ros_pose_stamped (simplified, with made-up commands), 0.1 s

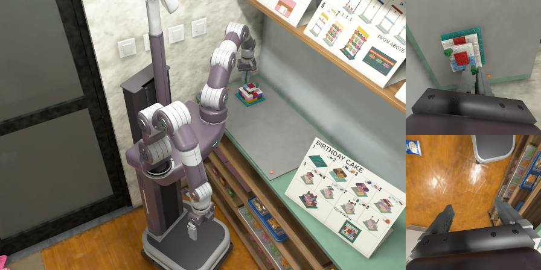R 325 -253 966, 0 0 -100, 0 100 0, 94. L -55 647 949, -1 0 -100, -71 -70 0, 14. Base. Camera 821 -866 2231, -44 56 -70, 80 60 -2
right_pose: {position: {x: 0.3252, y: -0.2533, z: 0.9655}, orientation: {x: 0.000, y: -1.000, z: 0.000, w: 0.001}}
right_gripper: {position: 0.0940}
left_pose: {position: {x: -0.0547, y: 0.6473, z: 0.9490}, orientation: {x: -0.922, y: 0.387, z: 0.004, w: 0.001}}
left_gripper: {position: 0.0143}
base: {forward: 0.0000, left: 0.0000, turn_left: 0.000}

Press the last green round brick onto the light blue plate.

right_pose: {position: {x: 0.3251, y: -0.2530, z: 0.9657}, orientation: {x: 0.000, y: -1.000, z: 0.000, w: 0.001}}
left_pose: {position: {x: -0.0548, y: 0.6483, z: 0.9433}, orientation: {x: -0.922, y: 0.387, z: 0.003, w: 0.000}}
left_gripper: {position: 0.0063}
base: {forward: -0.0001, left: 0.0000, turn_left: 0.000}
